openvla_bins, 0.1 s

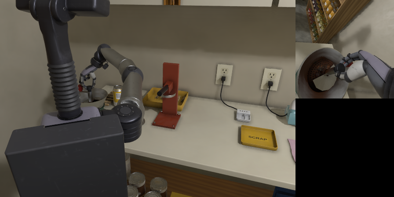R -305 -64 1239, 1 90 44, -98 10 -17, 24, tips 14 19 104, 21 56 105, 5 57 105, -9 36 47. Base. Camera 671, -2 -90 -44

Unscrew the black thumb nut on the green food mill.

128 129 128 128 133 130 70 128 124 129 128 131 129 128 130 129 128 128 128 128 128 128
